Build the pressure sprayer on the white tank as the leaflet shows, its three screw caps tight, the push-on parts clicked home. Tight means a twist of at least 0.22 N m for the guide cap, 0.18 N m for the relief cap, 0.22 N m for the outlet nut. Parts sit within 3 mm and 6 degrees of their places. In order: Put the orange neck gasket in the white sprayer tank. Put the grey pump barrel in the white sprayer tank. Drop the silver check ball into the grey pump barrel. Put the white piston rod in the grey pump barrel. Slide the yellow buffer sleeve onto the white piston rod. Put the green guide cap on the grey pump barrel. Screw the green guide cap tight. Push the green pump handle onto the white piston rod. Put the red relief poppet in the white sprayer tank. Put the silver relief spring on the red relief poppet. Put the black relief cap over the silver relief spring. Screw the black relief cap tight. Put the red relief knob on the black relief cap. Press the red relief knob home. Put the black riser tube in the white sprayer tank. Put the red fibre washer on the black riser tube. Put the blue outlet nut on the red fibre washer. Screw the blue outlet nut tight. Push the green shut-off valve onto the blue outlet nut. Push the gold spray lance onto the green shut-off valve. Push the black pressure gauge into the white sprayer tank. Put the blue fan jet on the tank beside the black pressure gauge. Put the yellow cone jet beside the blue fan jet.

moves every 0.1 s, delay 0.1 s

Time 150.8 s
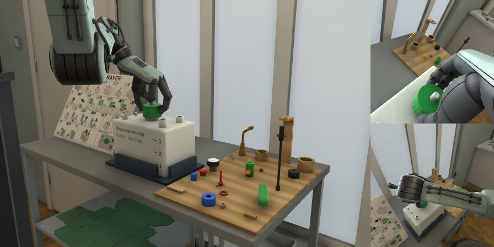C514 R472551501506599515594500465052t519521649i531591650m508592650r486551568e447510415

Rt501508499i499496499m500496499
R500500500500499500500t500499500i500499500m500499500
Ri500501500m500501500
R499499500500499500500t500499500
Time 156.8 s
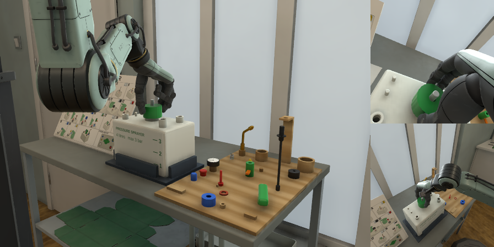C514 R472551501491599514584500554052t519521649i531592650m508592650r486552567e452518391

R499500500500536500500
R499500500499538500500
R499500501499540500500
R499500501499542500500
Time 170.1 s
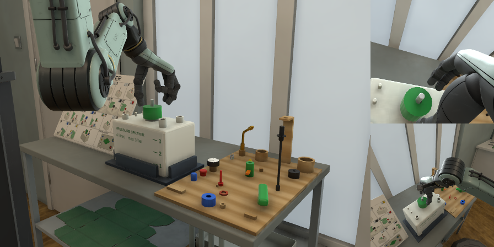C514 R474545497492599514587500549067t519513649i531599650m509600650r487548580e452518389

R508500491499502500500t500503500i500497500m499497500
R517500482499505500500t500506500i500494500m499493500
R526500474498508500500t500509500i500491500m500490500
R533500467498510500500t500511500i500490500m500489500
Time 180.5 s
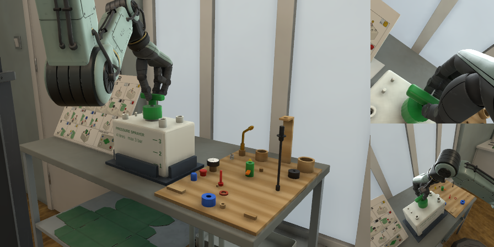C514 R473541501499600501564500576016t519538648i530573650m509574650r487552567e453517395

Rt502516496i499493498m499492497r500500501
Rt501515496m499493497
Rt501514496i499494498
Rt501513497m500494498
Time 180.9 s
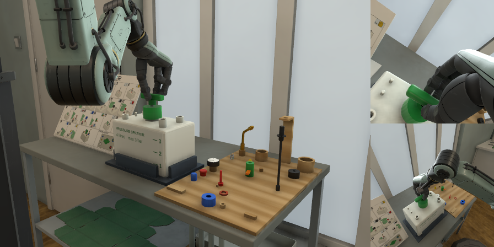C514 R473541501499600501568500574017t519537649i530573650m508573650r487552567e453517395

Rt501510498i500496499m500496499
Rt500503499i500499499m500499499
Rt500500499i500501500m499500500
Rt500499500m500501500
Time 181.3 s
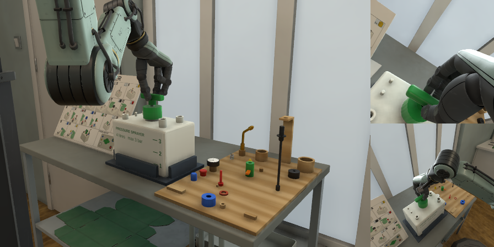C514 R473541501499600501568500574018t519537649i531573650m508574650r487552567e453517395

Ri500501500
Rt500499500i500501500m500501500
Rt500498500i500503500m500503500
Rt500496500i500504500m500504500
Rt501497500i500504500r500499502
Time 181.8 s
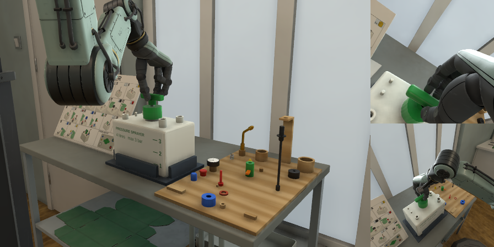C514 R473541501499600501568500574024t518534649i530576650m508577650r487552567e453517395

Rt501499500r500497507
R500498500r500497508
R500489500r500498508
R500480500t500501500r500499506
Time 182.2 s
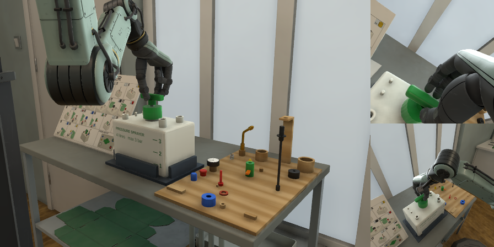C514 R473540501499600501568500574029t519532649i530580650m508579650r487549574e453517396

R500476499r500500504
R500477500
R500486500
R500495500
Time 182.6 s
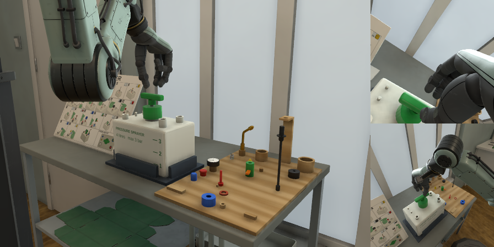C514 R473531501499600502568500574028t519533649i530580650m508579650r487548579e453516399

hold
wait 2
Rt500495501i500507502m500496497
Rt500482502i497522503m499482483
Rt500466501i496535501m499473460
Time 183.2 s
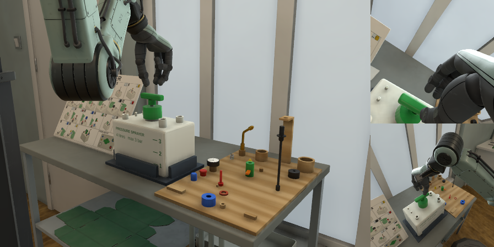C514 R473530501499600501568500574029t519532649i530581650m508578649r487549579e453516400

Rt500462498i492535497m499480449
Rt501472496i493523495m501492465
Ri494510497m501499485
Rt500495499m501500494
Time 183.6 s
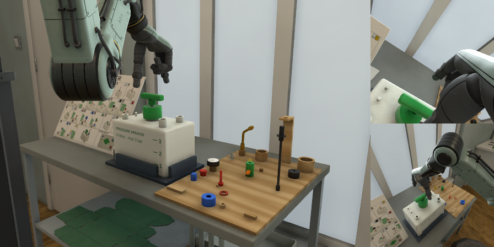C514 R473530501499600501568500574078t519490648i522622650m507552595r487549579e453516400

Rm500501495
Rm500501496
hold
hold
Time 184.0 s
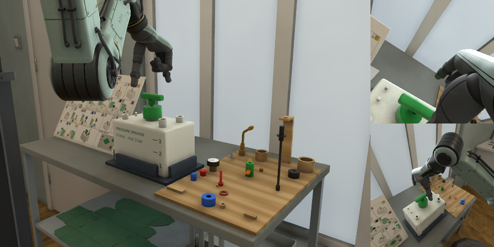C514 R473530501499600501568500574083t519487647i520625648m508552590r487549579e453516400

hold
R507500493500502500500t500506501i499494501
R514500486500504500500t500509501i499491501
R517500483501505500500t500511501i500489501
R519500482500506499500t500511500i500490500
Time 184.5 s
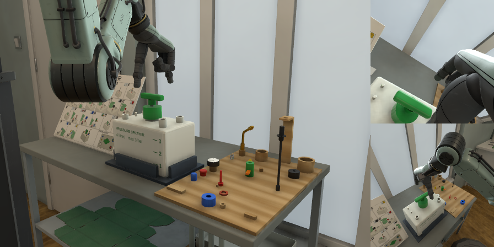C514 R476530498499600501570500572074t519492648i519619649m508552590r487549579e453516398

R519500482500506499500t500511500i500490500
R518502482500505499500t500511500i500490500
R518503482500505499500t500511500i500489500
R518504482500506499500t500511500i500489500
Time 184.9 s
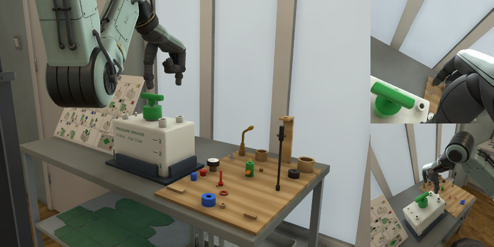C514 R484531490500600502576499565054t519506649i519605650m508552590r487549579e454517392

R518505483500506499500t500511500i500489500
R518507483500505499500t500510500i500490500
R517509483500505499500t500509500i500489500
R516511483500505499500t500509500i501489500
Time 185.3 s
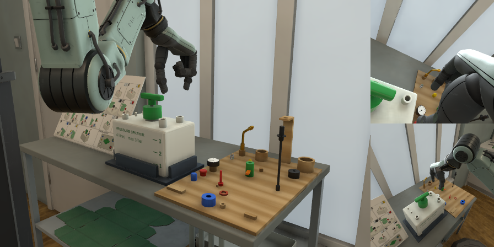C514 R492533482501600503581498559033t519520649i520592650m508552589r487549579e454518386

R516512484500505499500t500509500i501489500
R515514485500505499500t500509500i501489500
R515516486500504499500t500510500i500496500
R514517487500504499500t500503500i500496500
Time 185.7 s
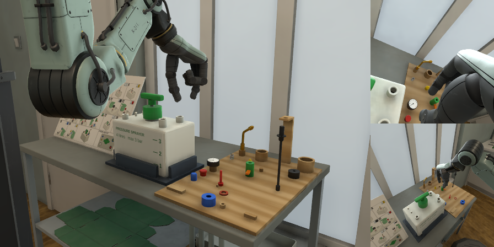C514 R499538475502600503585497552016t519531649i521578650m508552589r487549579e453519379

R513518488500504499500t500504500
R512519488500504499500t500500499i500499500
R511520488500504499500t501505499i501495499m500500499r500500499
R511521489500503499500t500502500i500499500m500501500r500500501
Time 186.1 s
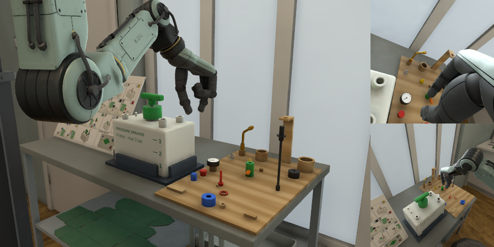C514 R505546470503600502588496547008t519536649i521575650m508552589r487549579e452519374

R510521490500503499500t500501500i500498500r500500501
R510521490500503500500t500504499i500496499m500500498r500500498
R511521490500503500500t500499500i500501500m500500501r500499500
R510521490500503499500t500502500i500498500m500499500r500500499
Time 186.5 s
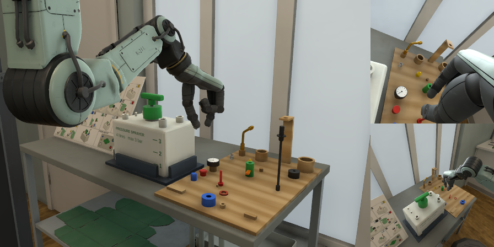C514 R511557465503600502590496543003t520540648i521570649m508553588r487549578e450519369

R510521490500503499500t500498501i500503501m500500501r500500501
R510521490501503499500t500501500i500499500
R511521489500504499500t500499500i500502500r500500501
R511521489500504499500t500499500
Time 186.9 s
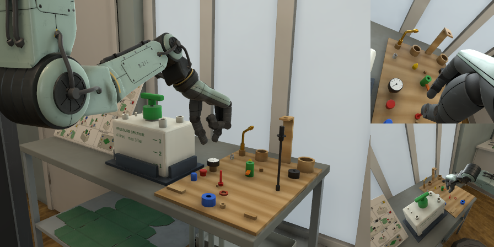C514 R515565461504600502592495539004t520539648i521572650m508553589r487548579e448519367

R511521490500503499500
R510521490500503499500
R509519490500503499500
R508517491500503500500
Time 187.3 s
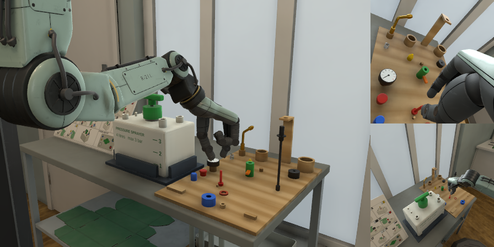C514 R519575456505600502594494534005t520538648i521573650m508553589r487548580e447519366

R505510495
hold
R500500500
hold
R500501501
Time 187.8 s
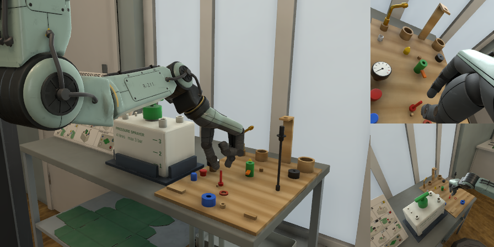C514 R522580454505600502595495531006t520538648i521573650m508553589r487548580e447519365

R499506504
R499512506
R499514505
R500512502
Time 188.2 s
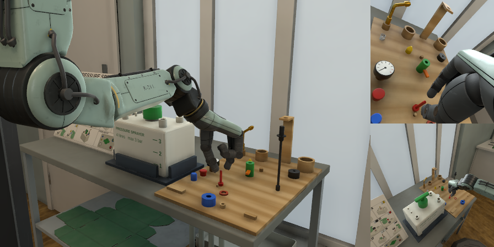C514 R521582455505600502595494532006t520538648i521573650m508553589r487548580e448519367

R500507500
hold
hold
hold
